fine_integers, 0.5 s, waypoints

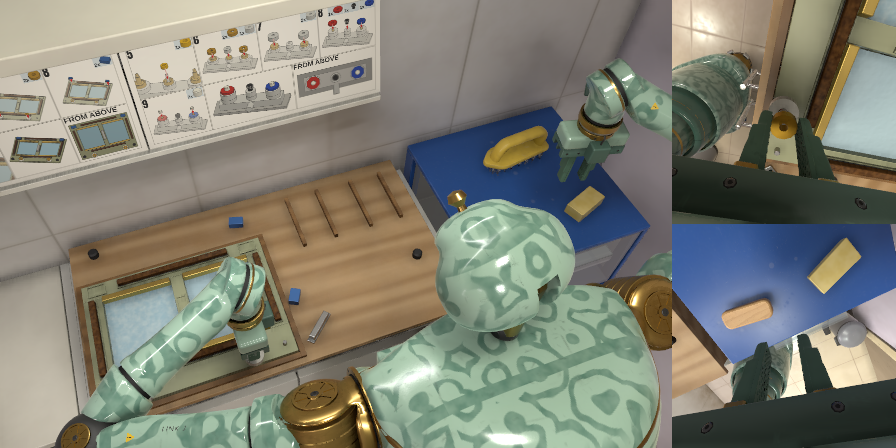R 399 -366 1060, 0 0 -100, -25 -97 0, 28. L 337 289 922, 1 1 -100, 100 0 1, 25. Base. Camera -158 325 1938, 55 -21 -81, -35 -94 1
39898,-36610,105983,-31163,3962,-44,2828,33716,28925,92176,22164,22246,135,2510,0,0,0

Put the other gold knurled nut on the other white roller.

39947,-36626,105958,-31169,3960,-40,2828,33754,28870,91943,22083,22355,130,17,-1,7,4
